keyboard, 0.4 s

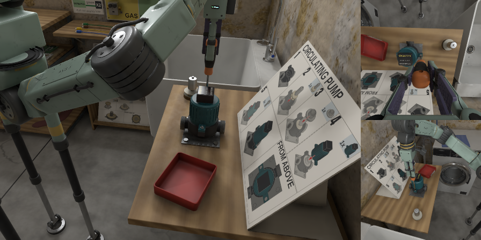R 87 273 685, -1 100 0, 12 0 99, 31. Base. Camera 511, 1 60 80, 100 -2 0

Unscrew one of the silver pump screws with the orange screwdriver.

> a1 w1 e48 x9
